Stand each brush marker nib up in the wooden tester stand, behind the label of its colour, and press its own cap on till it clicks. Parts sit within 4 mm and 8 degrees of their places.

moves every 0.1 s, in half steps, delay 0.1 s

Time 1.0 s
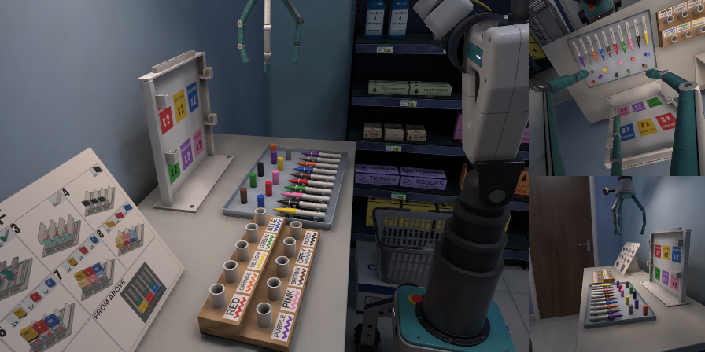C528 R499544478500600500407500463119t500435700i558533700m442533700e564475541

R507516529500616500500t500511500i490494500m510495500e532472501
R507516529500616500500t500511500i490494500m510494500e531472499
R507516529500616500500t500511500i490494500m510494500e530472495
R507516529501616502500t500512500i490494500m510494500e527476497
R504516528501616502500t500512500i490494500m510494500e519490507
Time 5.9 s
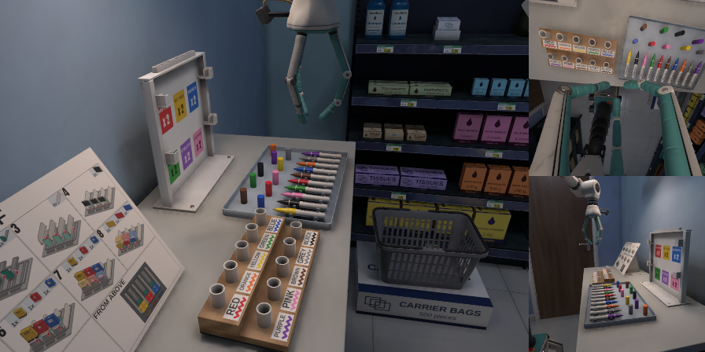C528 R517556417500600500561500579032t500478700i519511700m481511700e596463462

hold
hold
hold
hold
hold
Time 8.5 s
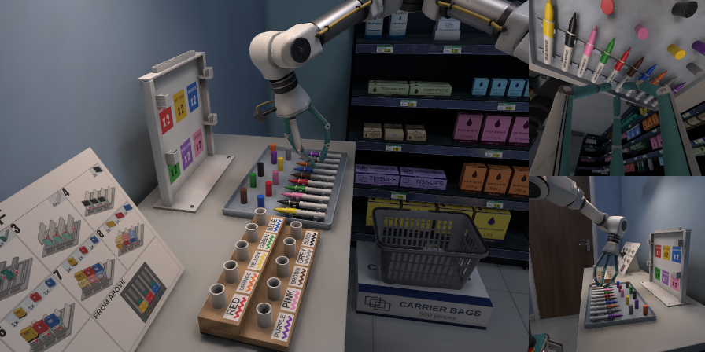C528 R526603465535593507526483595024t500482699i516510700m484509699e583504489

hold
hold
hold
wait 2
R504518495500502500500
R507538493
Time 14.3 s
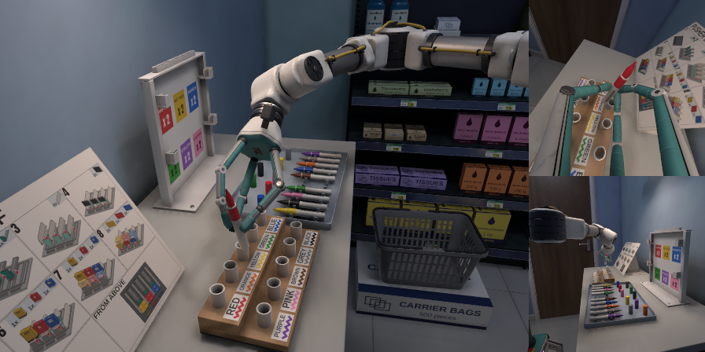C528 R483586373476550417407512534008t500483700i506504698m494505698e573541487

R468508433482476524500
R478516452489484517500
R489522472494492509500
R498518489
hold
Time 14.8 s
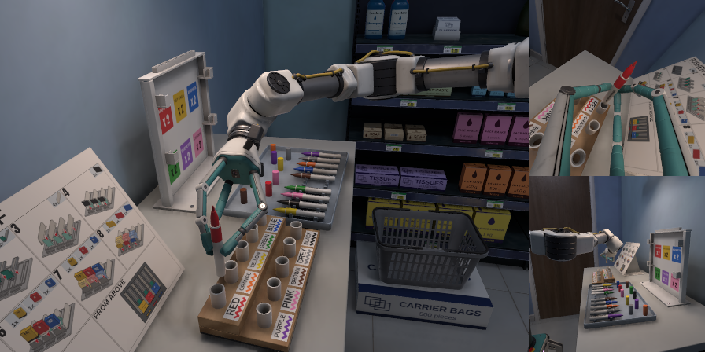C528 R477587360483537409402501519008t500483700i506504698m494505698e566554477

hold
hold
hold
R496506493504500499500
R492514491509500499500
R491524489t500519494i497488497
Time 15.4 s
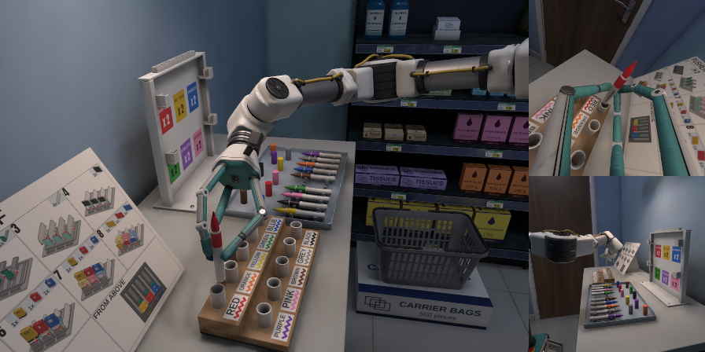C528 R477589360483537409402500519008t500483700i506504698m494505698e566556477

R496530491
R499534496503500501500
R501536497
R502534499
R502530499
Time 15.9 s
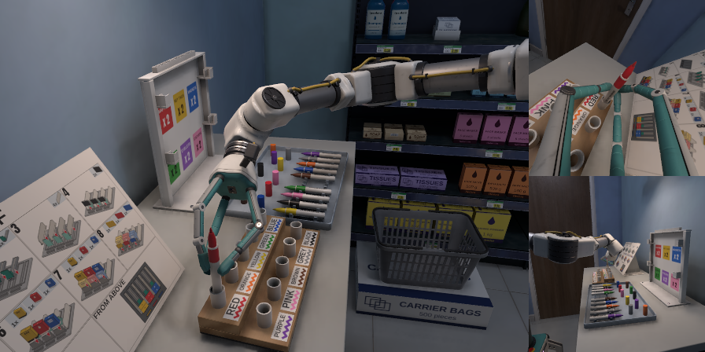C528 R475595359483540410402500519008t500483700i506504698m494505698e564557474

Re499508496
R503510498
hold
hold
hold
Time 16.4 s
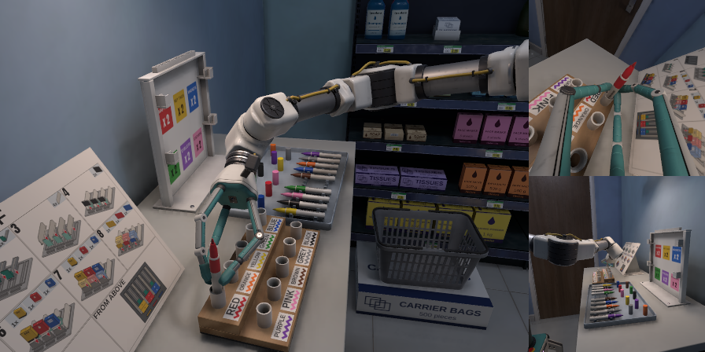C528 R475599359483540410402500519008t500483700i506504698m494505698e565559474

hold
R501496502t500510497i498494499m501494499
R502494503t500501500i500500501m500500501
R504490509t500499500i501500500m499500500
R505484516502500499500t500498500i502500500m498500500
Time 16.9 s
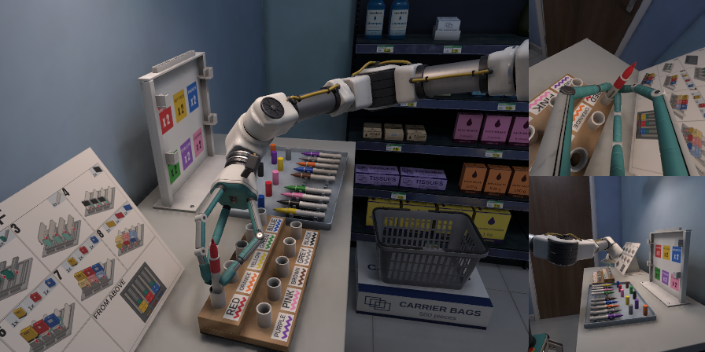C528 R475599359483540410402500519010t500482700i506505699m494506698e565559474

R509474528506506494500t500498499i503500499m498500499
R513464542508514487500t500498499i503500499m497501499
R521456561514522481500t500498500i505502500m495503500
R529454581520528475500t500500501i506503501m494503501e540404565
R540466598522530471500t500502500i506503501m494502501e552398569
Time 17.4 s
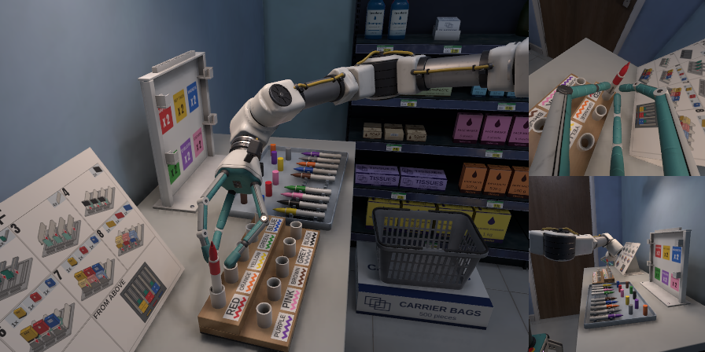C528 R477595366480545413403504525017t500479699i510506698m490507697e568552480

R549480607524532470500m496501501
R554494611524534467500
R555500612524534467500m499501501
R556502611524534467500
R556502611525534469500e566444543
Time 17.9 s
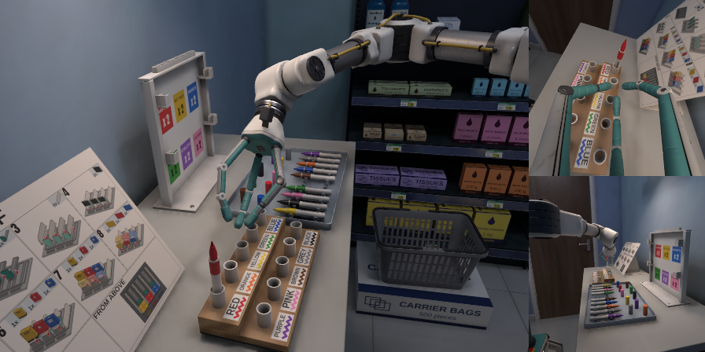C528 R485592389473562427414518547024t500481699i516509699m484509699e580533493

R556502611525534469500e566450538
R555502612525534469500e557454529
R555504612524532467500e555460526
R554504611524532467500
R554504611524534467500
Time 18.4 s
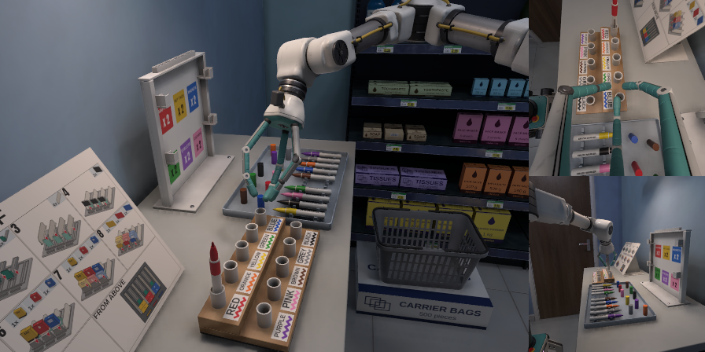C528 R496595413473579445432525569025t500481699i516509699m484510699e593523501

R552504612525534469500
R552504612525534469500
R552504612525532469500e535482513
R551504610525532469500e528482510
R552504612525534469500e525480505
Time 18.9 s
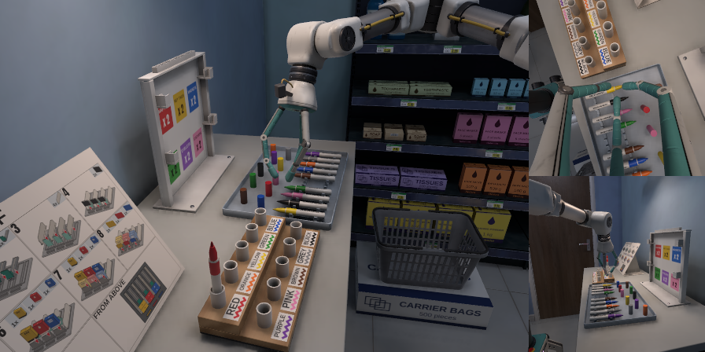C528 R507597437481591464456524586025t500481699i516509699m484510699e602519504

R552504612525534469500e522482505
R550506613524534467500
R550506613524534467500
R550506613524534467500
R550506613525534469500
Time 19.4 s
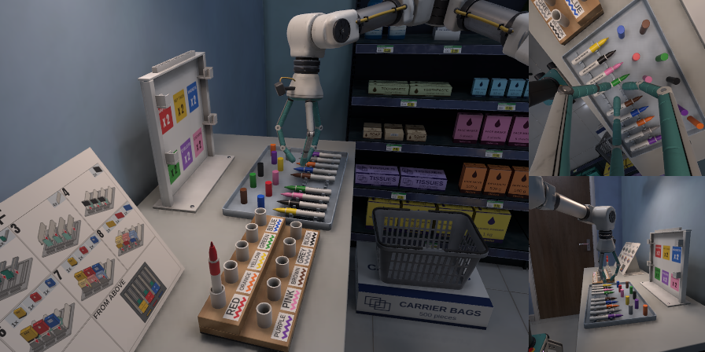C528 R518599462496598483482516597025t500481699i516509699m484510699e607515506

R547506612525532469500e499496498
R549508611525532469500e492492496
R547508612525532469500
R549508614525534469500
R549510611525534469500
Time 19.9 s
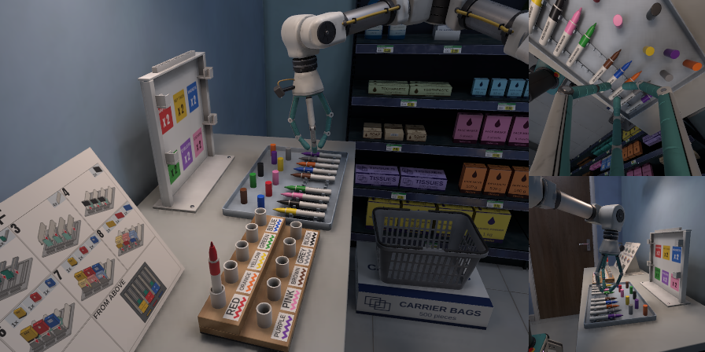C528 R528601486515599498507501600025t500481699i516509699m484510699e607514506

R543522598522530471500
R535536580518524476500
R523544550513514484500e475516495
R514542525e483512497
R507528507
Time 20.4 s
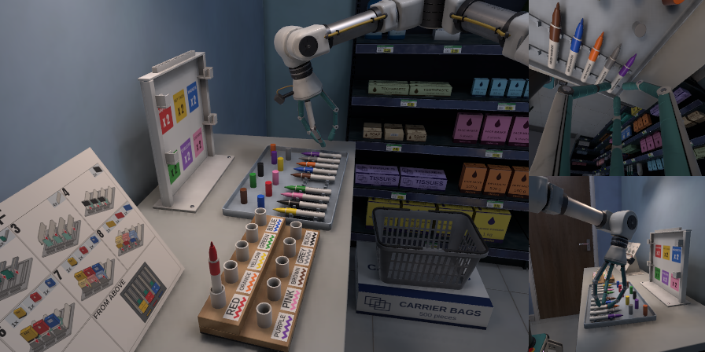C528 R538606506533594506525485596025t500481699i516509699m484510699e604516505

hold
R501502497
hold
hold
hold
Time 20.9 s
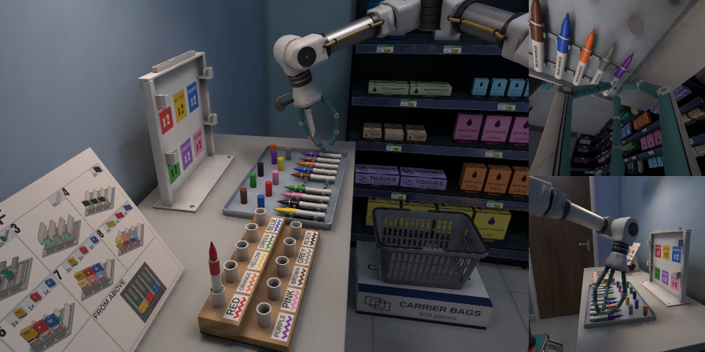C528 R538610507535593508526483595025t500481699i516509699m484510699e603517504

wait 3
R502510496500502500500
R502522496
R502532496
R502534496501502502500
R502524496
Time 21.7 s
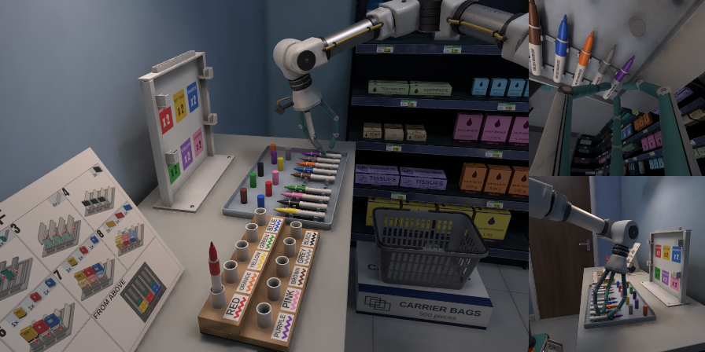C528 R538613507535593507527483595025t500481699i516509699m484510699e602518504

hold
hold
hold
hold
R502498499t500504500i497498500m504497500
hold
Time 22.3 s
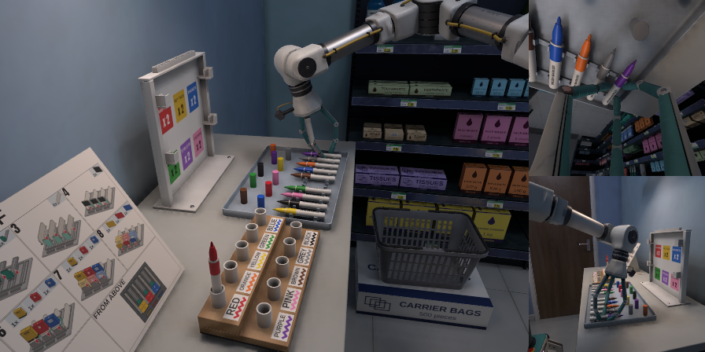C528 R538617507534594507527483595025t500481699i516509699m484510699e602520504

Rt500504500i497498500m504497500
Rt500499500i497498500m504498500
Ri496498500m505497500
Ri496498500m500500499
Ri496497500m499501500
Ri496497500
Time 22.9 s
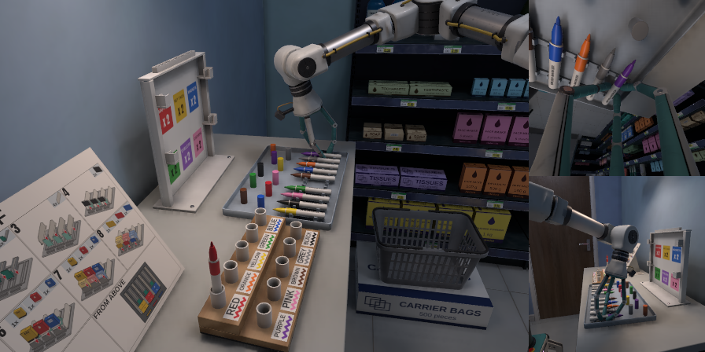C528 R538617507534594507527483595017t500481700i511507699m489506700e602520504

Rt500503499i498498499m503498499
Rt500509497i492495496m510494496
Rt500514495i487491493m516490493
Rt500515495i485490493m515491494
R502488496i489490495m510491496
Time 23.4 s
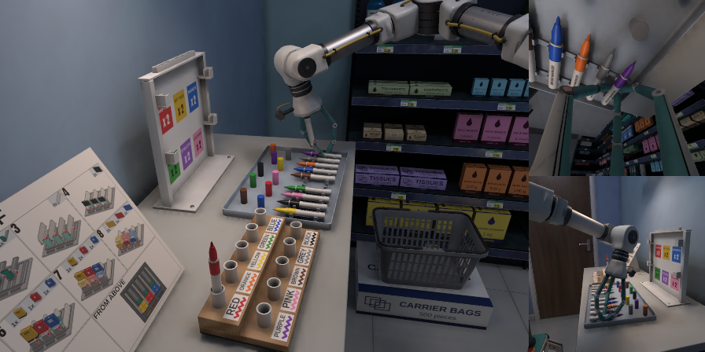C528 R538617507534594507527483595010t500483699i506506698m494506698e602520504

R502470496i489489495m508491496
R501448490498496504500i490489495m508490496
R496426476492490510500t500513496e522476505
R491424451487482516500
R484438422482476524500
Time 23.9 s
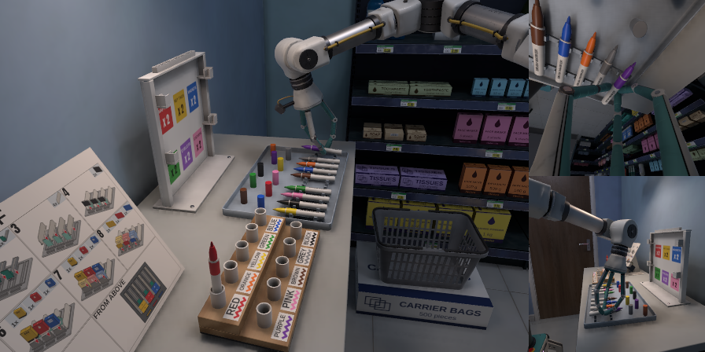C528 R538611506532594507526484595008t500483699i505505698m495505698e604518505

R478458397480472528500i491488495m507489496
R474472383476468530500
R470480378476468530500e524502508
R469482377475466531500i492488495e519504507
R469484377476466533500e516506506
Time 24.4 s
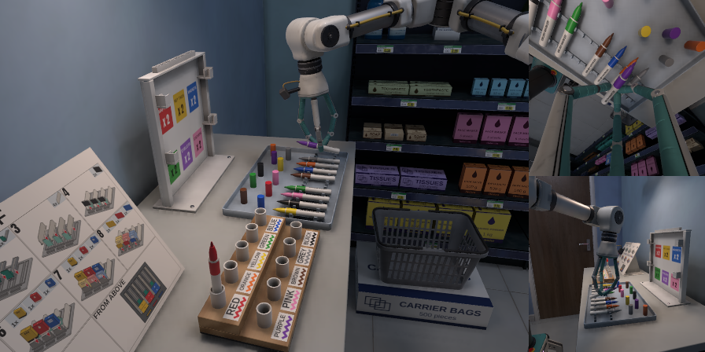C528 R532602487514599498508501600008t500482699i505504698m494504698e611516507

R471486376476466533500e513508506
R469486377476468533500
R469486377473468532500i493488495m506490496
R469486377473466532500
R470488378473466532500
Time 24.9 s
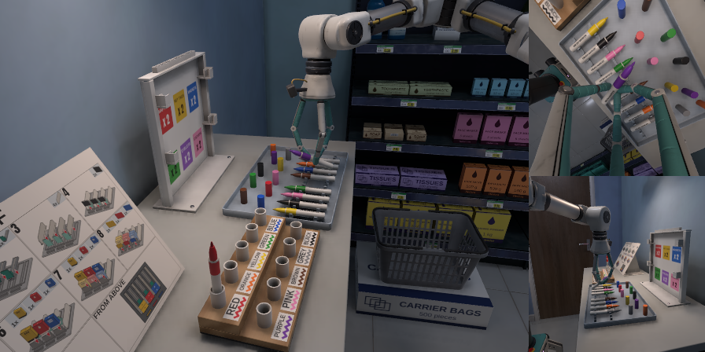C528 R524600461494598483483516597008t500482699i505504698m494504697e613517508

R470488378476466533500m505490497e492512498
R468486378476468533500e487512499
R468488378476468533500t500515495i494488496m504490497e481512496
R468488378474466534500e478516495
R468490378474466534500
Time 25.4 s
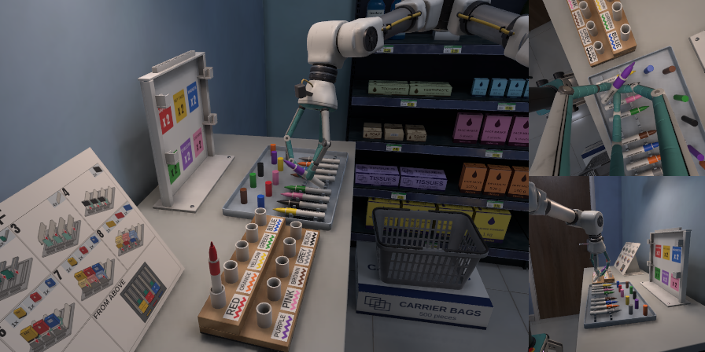C528 R517597435480591464456525586008t500482699i505504698m494504698e610519507

R468488378474466534500
R466490379475468531500
R466490379476468533500
R465492377476468533500i495488496m503489497e447532482
R465490377476466533500e441530476
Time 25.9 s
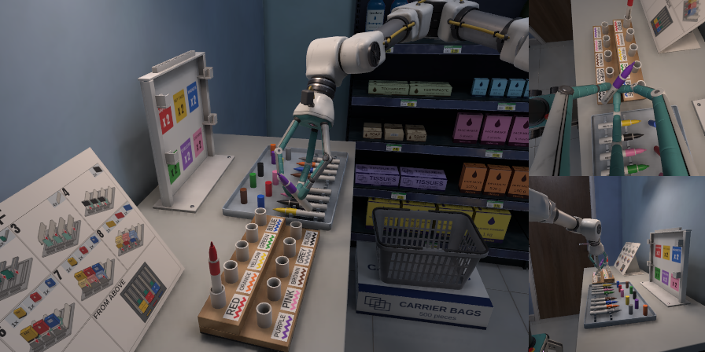C528 R509595410472577443432526569008t500482699i506504698m494504698e602523505

R463490378476466533500
R463490378474466534500
R465492377474468534500
R465492377474468534500
R462492377476468533500e429580451
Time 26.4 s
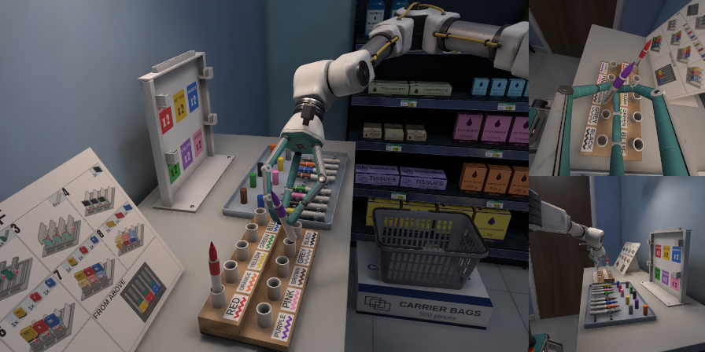C528 R501592384472560425413518546009t500481699i506503698m494503698e588531499

R462492377476468533500e428592442
R463498385476470530500e436600439
R471508402479474526500e447602441
R480516429484480520500e467586453
R490524459
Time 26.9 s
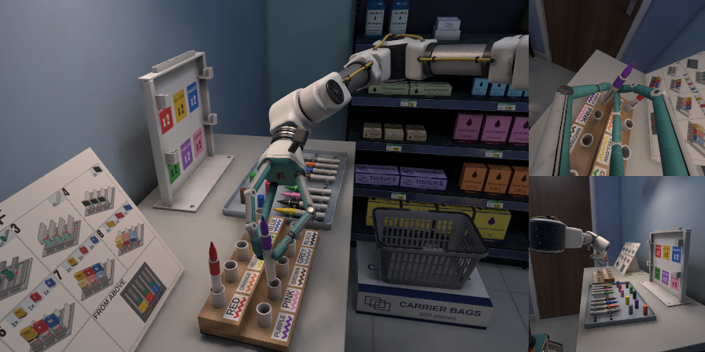C528 R494591360480541411403505524009t500481699i506503698m494503698e574548488

R497520481
R502514492
hold
hold
hold
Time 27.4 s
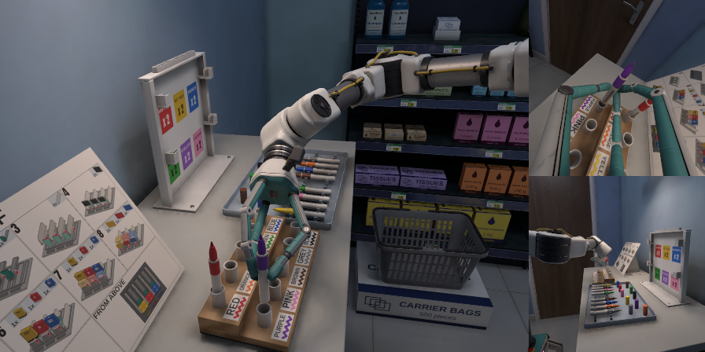C528 R493594355482537409402500519009t500481699i506503698m494503698e572555484

hold
R502498499
hold
R503500501
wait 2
Rt500517494
hold
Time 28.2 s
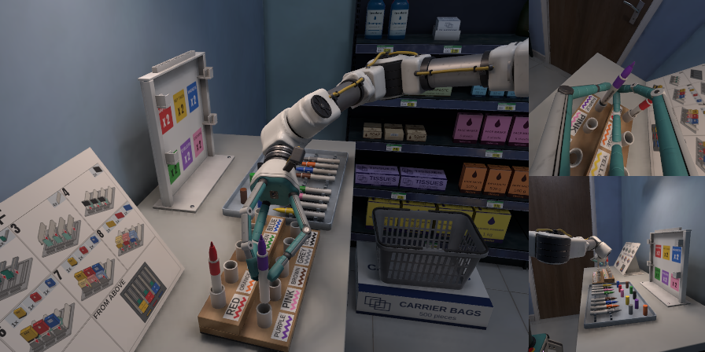C528 R493594355482537409402500519009t500481699i506503698m494503698e572555484

hold
R500502493503500501500
R501506490506500501500
R501516490
R502526492
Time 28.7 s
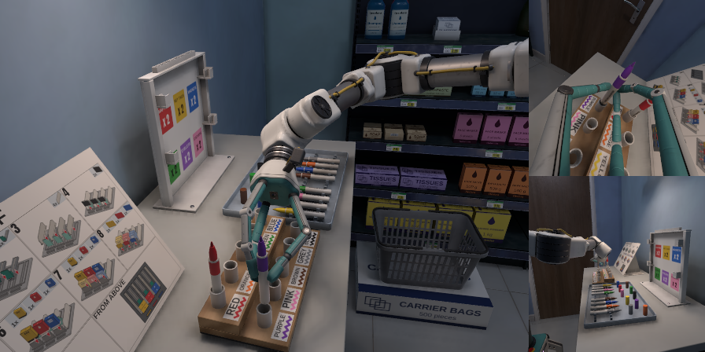C528 R493595355482538409402500519009t500481699i506503698m494503698e572555483

R501534494
R501536497
R501536497
R502528499
R503520498
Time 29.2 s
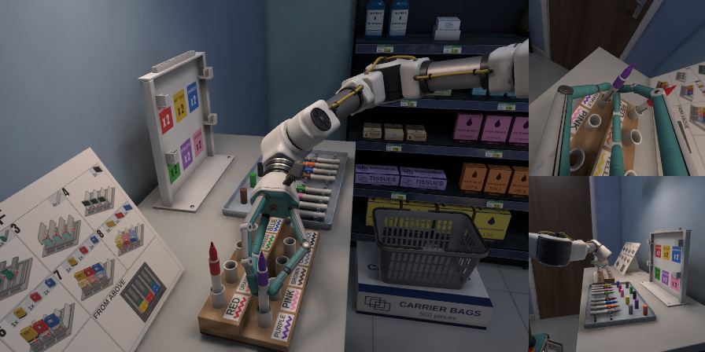C528 R493601354482539410402499519009t500481699i506503698m494503698e572558482

hold
hold
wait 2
R503496501t500509498i497494498m501495499
R502494503t500499500i499500500m500500501
R504490509i501500500m499500500
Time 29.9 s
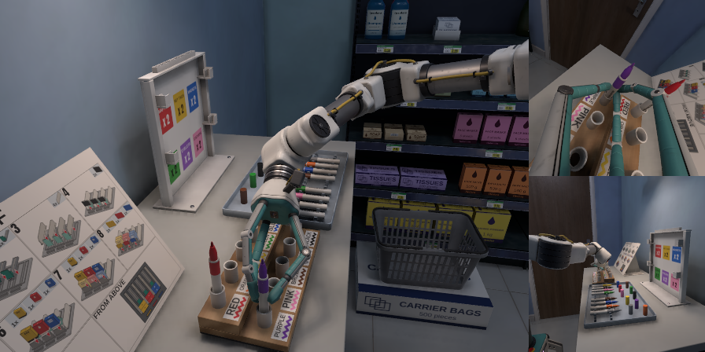C528 R493604354482539410402500519009t500481699i506503698m494503698e572560482

R505484516t500499500i502500500m498500500
R509474528504506495500t500499499i503500499m498501499e511466524
R512464540508512487500t500499500i502500500
R518456560516522480500i505503500m495503500
R526454576521528474500i507504501m493504501
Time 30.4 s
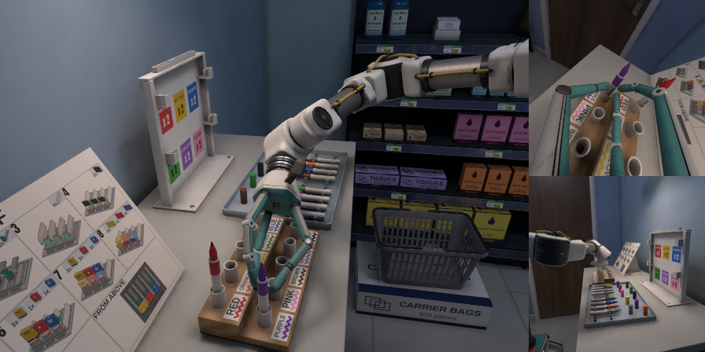C528 R493601359481541411402501522014t500479699i508504698m491505698e574555485

R530464590524532470500t500502500i507504501
R535478597522532469500t500503500m496502501e554392546
R534490600522534469500m498501501e559410543
R535494601524534467500i501501501m499501501e556424535
R537498600524534467500e556434530
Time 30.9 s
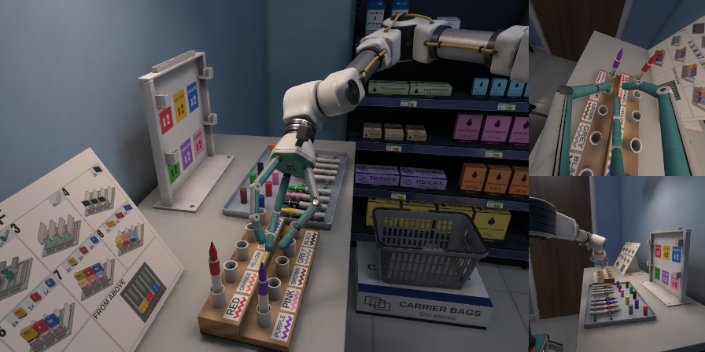C528 R498596377473557423411515543024t500481699i516509699m484509699e583532495

R535498601524534467500
R535498601525534469500
R536498598525532469500
R534500600525532469500
R534500600524534467500e540466514
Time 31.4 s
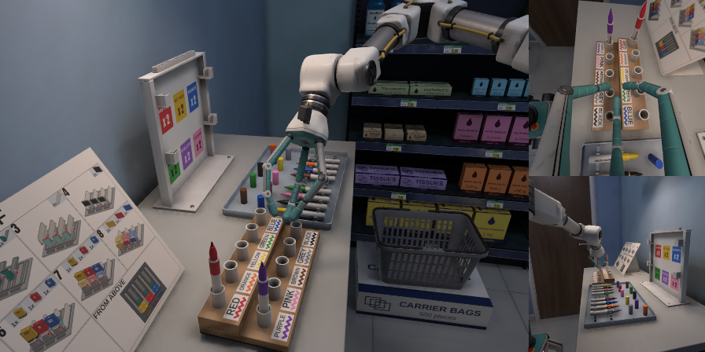C528 R505597400471575440428524565025t500481699i516510700m484510700e594521501

R534500600524534467500
R533500601524534467500
R533500601526532466500
R530500600525534469500
R531500599525534469500e513474498
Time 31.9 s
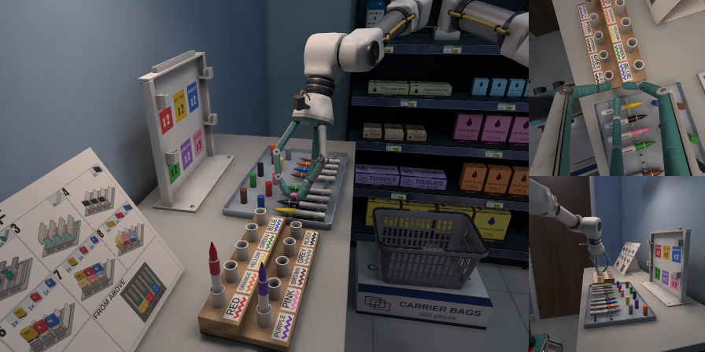C528 R512599422478589460451526583025t500481699i516510700m484510700e601515503

R531502599525534469500
R531500602524532467500
R530502600524532467500
R531502602526534466500e496484493
R530502600527534468500e492482491
